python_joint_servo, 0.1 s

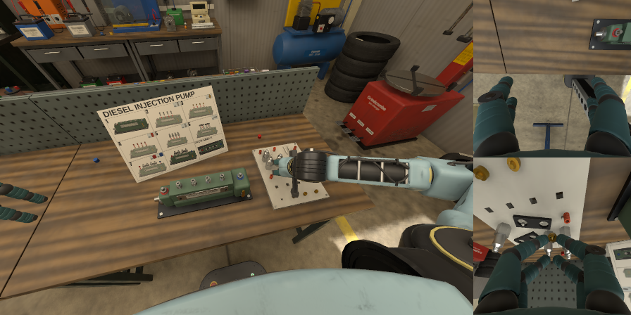R joints 57 77 -82 141 32 -75 -5, 420 -264 102, 55 -12 -82, 21 98 0, 10, tips 18 -12 131, 19 14 131, -19 9 130, -19 -11 130. L joints 119 96 -89 124 -75 116 -59, 316 397 306, 0 0 -100, 0 -100 0, 112, tips 19 66 131, 19 -66 131, -19 -66 131, -19 66 131. Torso joints 780. Base. Head -13 52. Camera 126 -16 594, 61 -14 -78, -22 -98 0
right.servo_j([0.999, 1.344, -1.427, 2.455, 0.557, -1.313, -0.096])
right.gripper.move(0.010)
right.move_thumb(0.018, -0.012, 0.131)
right.move_index(0.019, 0.014, 0.131)
right.move_middle(-0.019, 0.009, 0.130)
right.move_ring(-0.019, -0.011, 0.130)
left.servo_j([2.073, 1.682, -1.559, 2.161, -1.316, 2.024, -1.033])
left.gripper.move(0.112)
left.move_thumb(0.019, 0.066, 0.131)
left.move_index(0.019, -0.066, 0.131)
left.move_middle(-0.019, -0.066, 0.131)
left.move_ring(-0.019, 0.066, 0.131)
torso.move(0.780)
base.move(0.000, 0.000, 0.000)
head.move(-0.221, 0.900)

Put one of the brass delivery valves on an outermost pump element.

right.servo_j([1.130, 1.282, -1.308, 2.366, 0.980, -1.445, -0.245])
right.gripper.move(0.006)
right.move_thumb(0.018, -0.011, 0.130)
right.move_index(0.019, 0.011, 0.130)
right.move_middle(-0.019, 0.008, 0.130)
right.move_ring(-0.019, -0.010, 0.130)
